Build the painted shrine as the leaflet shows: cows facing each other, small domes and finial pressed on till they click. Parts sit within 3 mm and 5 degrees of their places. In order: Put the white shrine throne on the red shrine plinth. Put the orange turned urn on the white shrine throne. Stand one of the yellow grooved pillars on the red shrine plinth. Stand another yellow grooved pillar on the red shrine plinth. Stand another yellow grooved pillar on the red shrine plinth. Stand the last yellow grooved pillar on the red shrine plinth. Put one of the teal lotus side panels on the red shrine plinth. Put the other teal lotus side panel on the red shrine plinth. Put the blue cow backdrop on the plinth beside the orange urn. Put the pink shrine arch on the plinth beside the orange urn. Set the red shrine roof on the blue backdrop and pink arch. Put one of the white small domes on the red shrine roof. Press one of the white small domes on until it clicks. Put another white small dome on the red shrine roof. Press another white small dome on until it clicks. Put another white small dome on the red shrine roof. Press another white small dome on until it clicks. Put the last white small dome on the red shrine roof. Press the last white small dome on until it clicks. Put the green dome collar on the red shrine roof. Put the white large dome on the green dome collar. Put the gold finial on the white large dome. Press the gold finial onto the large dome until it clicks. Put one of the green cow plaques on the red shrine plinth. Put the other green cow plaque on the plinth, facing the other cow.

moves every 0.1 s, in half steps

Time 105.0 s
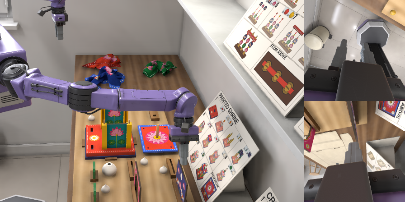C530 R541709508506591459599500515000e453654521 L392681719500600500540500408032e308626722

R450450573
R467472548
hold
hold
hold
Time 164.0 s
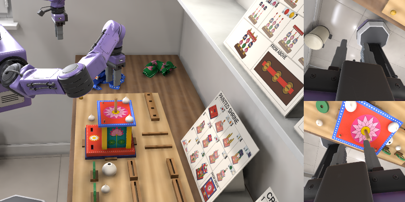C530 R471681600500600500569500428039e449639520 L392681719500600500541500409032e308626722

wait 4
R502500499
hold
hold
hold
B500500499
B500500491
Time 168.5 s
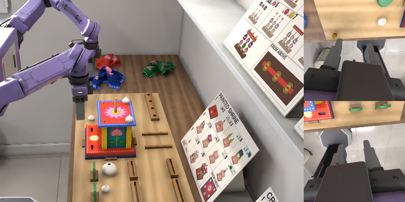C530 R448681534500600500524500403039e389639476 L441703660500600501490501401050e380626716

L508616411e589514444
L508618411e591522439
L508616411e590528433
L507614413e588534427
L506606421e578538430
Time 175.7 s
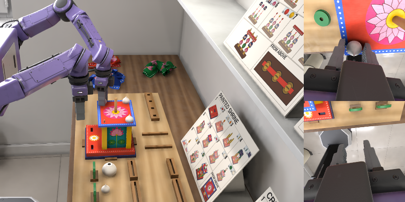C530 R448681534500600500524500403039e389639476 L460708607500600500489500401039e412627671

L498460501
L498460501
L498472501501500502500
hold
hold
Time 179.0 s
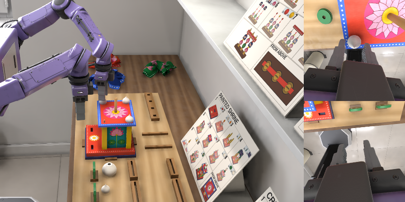C530 R448681534500600500524500403039e389639476 L460702607500600500489500401038e411624671

hold
hold
L501500502
hold
hold
L498500501
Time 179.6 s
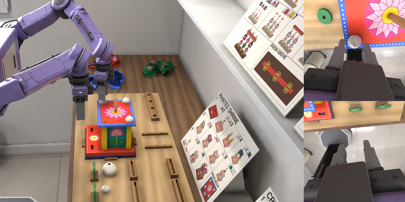C530 R448681534500600500524500403039e389639476 L460702607500600500489500401038e411624671

hold
hold
R510522493500498500511 L498476505e496494511
R519546485500496500500 L493454519
R533580472500494500500 L483440554
R543606465500492500500 L471442592
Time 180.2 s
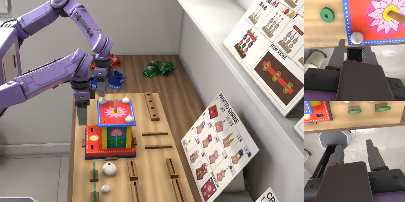C530 R451686532500600500525500403050e390641476 L459697610500600500489500401038e409622674

R549622458500490500500 L461452623e443474611
R553630456500488500500 L456460641e432484623
R555634456499488498500 L453466649e425494626
R556636453499488498500 L452470651e417502623
R557636452499488498500 L451470649e410510617
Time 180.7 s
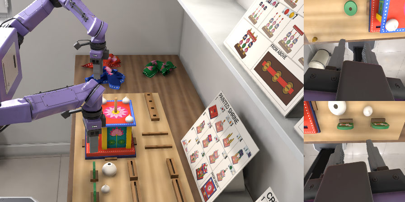C530 R461710524499600500532500405050e393648476 L451689635501600500489500401038e396618696

R556634453499488498500 L451470649e406520613
R553626456499490498500 L451470649e403530605
R546612462501492497500 L451472649e401538597
R536588468501494497500 L453474640e406544584
R527564477501494497500 L457476625e417546568
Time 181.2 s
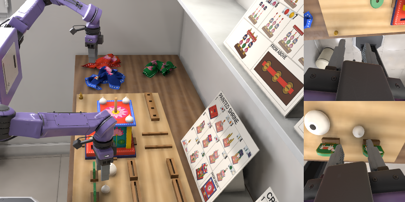C530 R470733517499600500538500408050e400655479 L442683663501600499489500401038e377624717

R516538486 L467482598
L476488572
R503508497499500498500 L485492544
L493496523
hold
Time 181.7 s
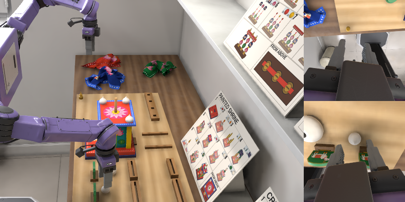C530 R472738515500600500540500408050e401657480 L437681677500600500489500401038e368630724

hold
hold
hold
R501516502
R503532501
R503550501
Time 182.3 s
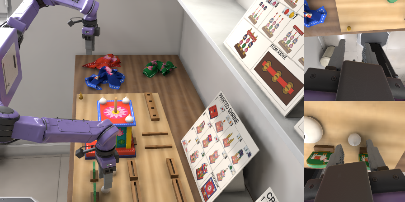C530 R473739515500600500540500408050e401657480 L437681677500600500489500401038e368630724

R502554499
R500548500
R500538500
hold
R500512500
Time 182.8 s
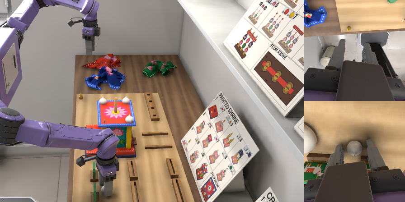C530 R473748515500600500540500408050e404659482 L437681677500600500489500401038e368630724

hold
hold
hold
hold
R500500500500498500460
R500500500500498500460
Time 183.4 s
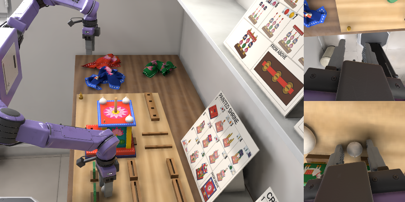C530 R473749515500600500540500408048e404660482 L437681677500600500489500401038e368630724

R500500500500500500460
R500500500500500500490
R500500500500500500490
R500500500500500500490
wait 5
R498476501e490500492
R498452501
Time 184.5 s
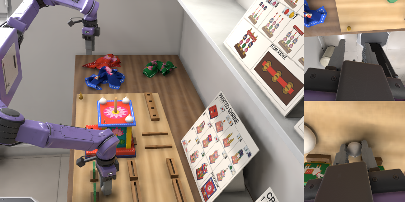C530 R473748515500600500540500408031e404660482 L438681677500600500489500401038e368630724

R499424507
R498410516
R496404539
R492404561
R490408586
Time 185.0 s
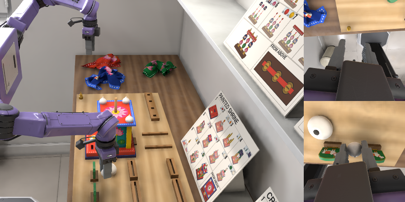C530 R472731521501600500540500408031e401655480 L437681677500600500489500401038e368630724

R488412604e524466524
R485416618
R486418625
R485420627
R485420627
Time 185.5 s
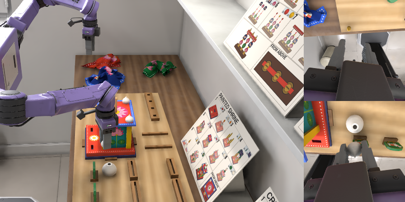C530 R470715543500600499540499408031e407647487 L437681677500600500489500401038e368630724

R483422628e541452563
R482426626500500500500e539454568
R484440619e538460569
R487458607e534468566
R490486579
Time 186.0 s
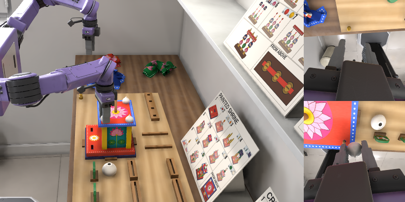C530 R466703566500600499540499408031e415638500 L437681677500600500489500401038e368630724

R495508548
R497516523
hold
hold
hold
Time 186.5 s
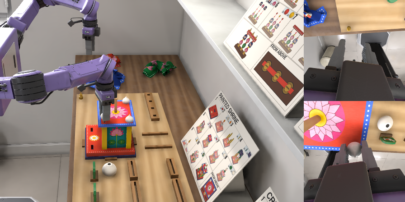C530 R466705571500600499540499408031e417637504 L437681677500600500489500401038e368630724

hold
R499506498
R498512496
R498518496
R499518498
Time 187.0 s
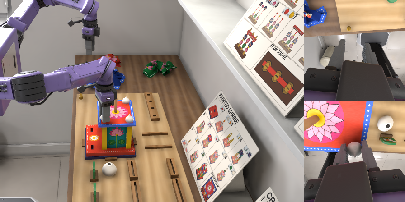C530 R466706570500600499540499408031e417638503 L437681677500600500489500401038e368630724

R500518500
R500518500
hold
R500508500
hold
hold
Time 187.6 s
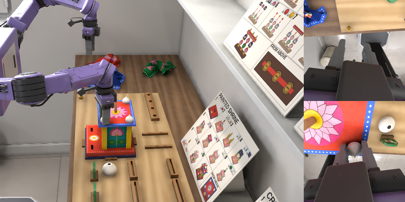C530 R466709570500600499540499408031e417639503 L437681677500600500489500401038e368630724

hold
R500502500500500500510
R500502500500500500508
hold
hold
R500496500
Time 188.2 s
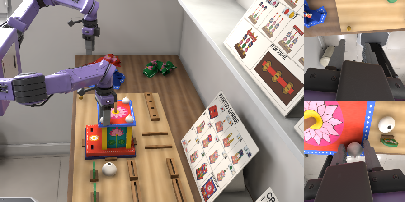C530 R466709570500600499540499408039e417639504 L437681677500600500489500401038e368630724

R500482500
R500468500
R500460500e494490496
R500462500e494490496
R499474498
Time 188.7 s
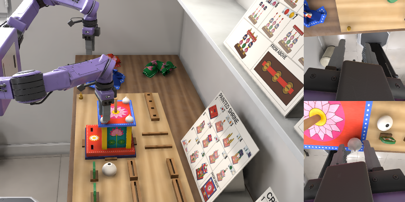C530 R466704570500600500540499408039e417637503 L437681677500600500489500401038e368630724

R499486498
R500494500501500502500
hold
hold
hold
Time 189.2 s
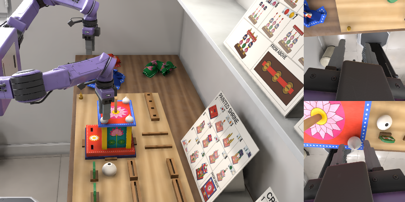C530 R466702570500600500540500408039e417637503 L437681677500600500489500401038e368630724

R500500500500500500473
hold
hold
hold
R500502500
R500508500
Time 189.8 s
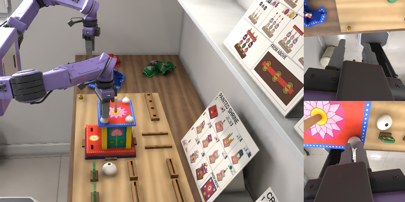C530 R466702570500600500540500408012e417637503 L437681677500600500489500401038e368630724

R498514501
R497520499
R499524498
R499528498
R499532498
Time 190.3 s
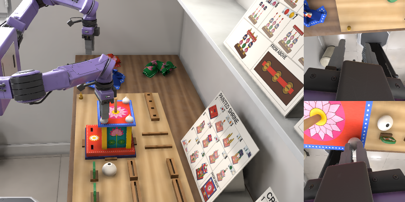C530 R466704570501600500540500408013e417637503 L437680677500600500489500401038e368630724

R501532497
hold
hold
hold
R501518497499500503525
R501504497
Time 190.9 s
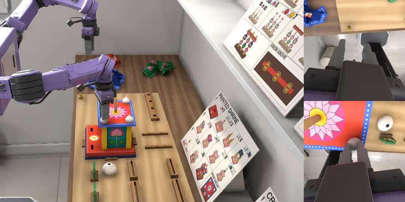C530 R465705570500600500540499408031e417637503 L437681677500600500489500401038e368630724

R501494497
R502472499
R496474502
hold
R500494500
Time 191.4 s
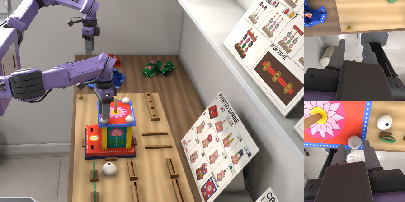C530 R465702570500600500540500408038e416636504 L437680677500600500489500401038e368630724

hold
hold
hold
R493482490500502500500e492500488 L506520489500500500537
R487466477500504500500 L516542473
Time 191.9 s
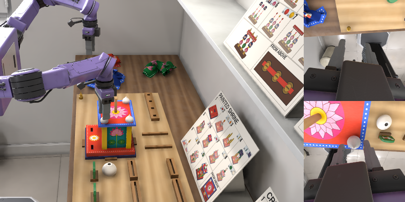C530 R465701570500600500540500408038e416636503 L438682677500600500489500401038e368630724

R475450450500506500500 L530574454
R463444422500510500500 L539594436
R450442400500512500500 L545610425e582504463
R443442388500514500500 L549618419499500498500e592510456
R439442385500514500500 L551622418e598518449
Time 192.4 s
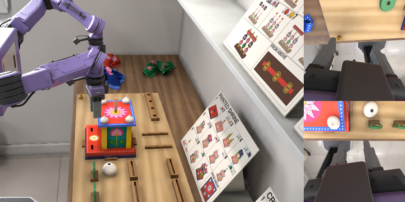C530 R458691554501600500533500406038e406633491 L446700665499600501489501401075e381629718

R440444387499516503500 L551624418e599524442
R444450396499514503500 L551624418e598530436
R452456408499512503500 L551624418e596540430
R461466428499508503500 L551624418e592546426
R472476447498506501500 L549622419e587556421
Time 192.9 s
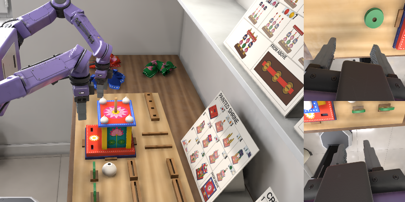C530 R449682536501600500525500403038e390637478 L456724649499600501489501401075e400635705

R483486468 L547614424e576556424
L542602433e565558429
L533582448
L524560461
L515536476
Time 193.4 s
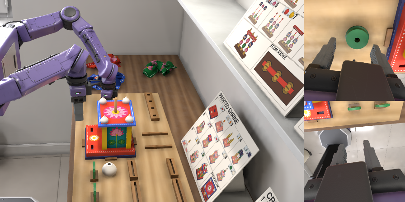C530 R447681533501600500524499403038e387638476 L462740639499600501489500401075e412645692

hold
hold
hold
hold
L501516502
L503532501499502498500
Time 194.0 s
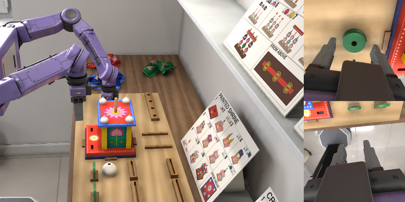C530 R447681533500600499524499403038e387638476 L463743637500600500489500401075e414646691

L501542502
L503538501
L500526500500500500500
hold
hold
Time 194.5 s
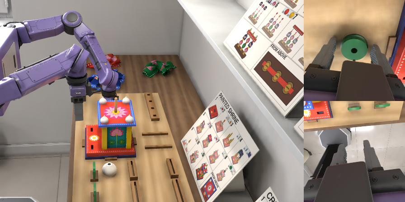C530 R447681533500600499524499403038e387638476 L464749637500600500489500401075e415649689

hold
hold
L500500500500500500460
L500500500500500500460
L500500500500500500460
L500500500500500500490
L500500500500500500490
L500500500500500500490
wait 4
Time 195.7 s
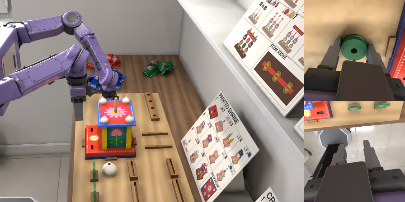C530 R447681533500600499524499403038e387638476 L464749637500600500489500401056e415649689

L498476501e495492509
L500450500e489476514
L500422500e484464518
L500408500
L498400501
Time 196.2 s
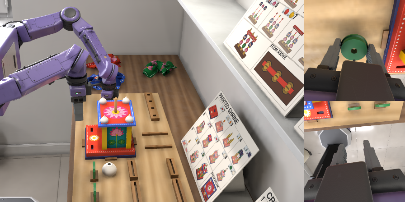C530 R447681533500600499524499403038e387638476 L464740637501600500489500401056e413645692

L498398501
L498398501e477452513
L500398500
L502396495
L503394488
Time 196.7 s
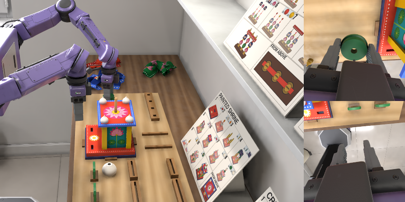C530 R447681533500600499524499403038e387638476 L464720637501600500489500401056e409635694

L508396468e492458477
L513398446e502462460
L520406418e514468434
L526414396e520472412
L529426379e525480394
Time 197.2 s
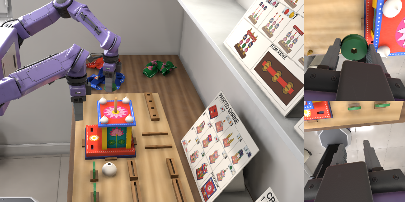C530 R447681533500600499524499403038e387638476 L467700625500600500489500401056e409628685

L530432368e525490381
L530436363e523498371
L530440363e519510366
L529454370e512520367
L527470385499500498500e508530378
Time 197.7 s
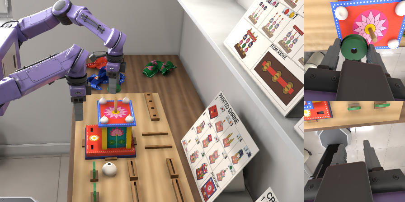C530 R447681533501600499524499403038e387638476 L473688599500600500489500401056e414628661

L519496417
L512516449
L507520477
hold
hold
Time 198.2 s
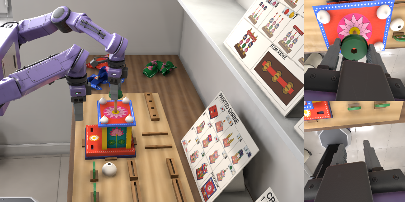C530 R447681533500600499524499403038e387638476 L475690591500600500489500401056e415632649

L500502500
hold
hold
L501506502
L501510502
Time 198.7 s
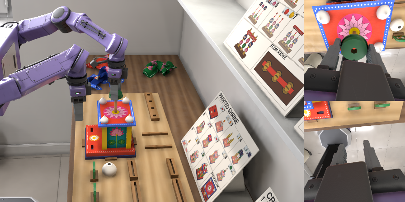C530 R447681533500600499524499403038e387638476 L475691591501600500489500401056e415632649

L501516502
L500520500
L498526501
L498534501
L498550501
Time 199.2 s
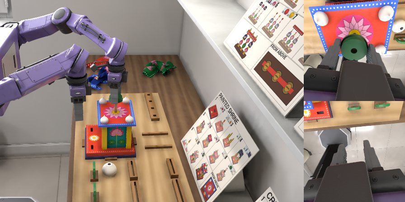C530 R447681533500600499524499403038e387638476 L475695591501600500489500401056e415633649

L500566500
L500572500
L500568500e511530504
L500554500
L500538500
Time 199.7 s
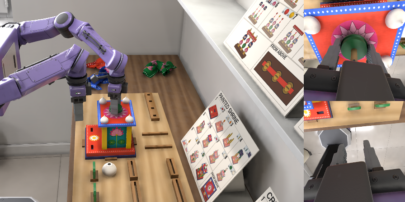C530 R447681533500600499524499403038e387638476 L475708591500600500489500401056e417638650

hold
hold
hold
hold
L500502500500500500514
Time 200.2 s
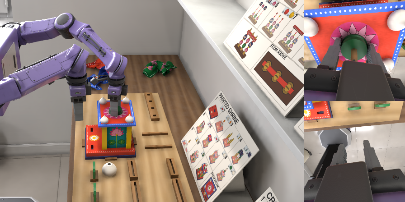C530 R447681533500600499524499403038e387638476 L475709591501600500489500401059e417639650

hold
L500500500
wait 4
R500500500500500500537 L498474501
R501502502 L499448503
R510520502 L497410508
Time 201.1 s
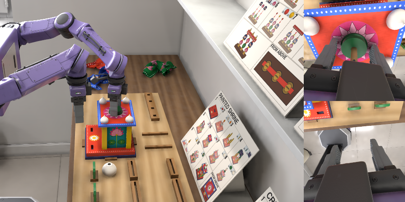C530 R447681533500600499524499403076e387638476 L475707591501600500489500401070e417638650

R520542506500496500500 L493386519e484450518
R535574510500494500500 L479386547
R547600516500490500500e542524514 L465404582
R557618518500490500500e549530517 L453434614
R560628521500488500500e556534523 L446458632
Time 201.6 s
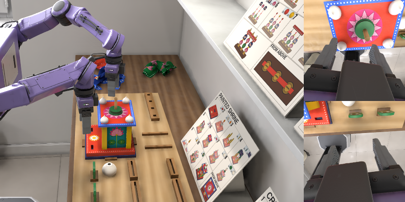C530 R454694534500600499528500404075e393641478 L471688600501600500489500401070e413626661

R562630520500488500500e558534526 L440476639
R562632520501488497500 L437486643
R563632518501488497500 L437490643e439480637
R561630519501488497500 L437490643e433490633
R556620517501490497500 L437492643e426500628
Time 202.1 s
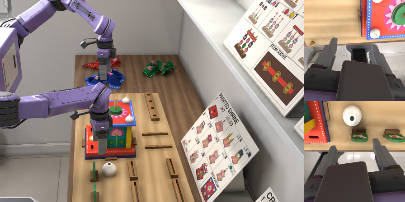C530 R466719538499600499535500406075e404647484 L460684627502600500489500401070e402619688

R549608517501490497500 L436492645e419508622
R539584513 L435492643e415516617
R528562509501494497500 L435490643e410526611
R518536505 L436490641e406534604
L438492640e405544596
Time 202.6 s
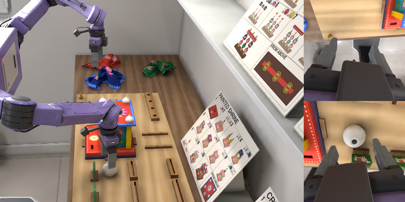C530 R473735541500600500540500408075e412653490 L448682654502600499489500401070e385623711

L443492631e408548583
L450494617e419548567
L459496593e434542549
L469498567e454534534
L481498540
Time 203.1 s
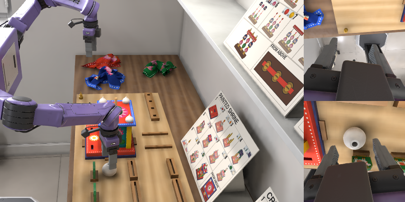C530 R473736541500600500540500408075e412654491 L439681675501600499489500401070e370631724

hold
L497500508501498502500
hold
hold
hold
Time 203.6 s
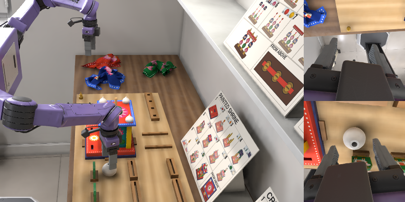C530 R473736541500600500540500408075e412654490 L437681677500600500490500401070e368633725

R500518500
R500538500
R500558500
R502564499
R502558499
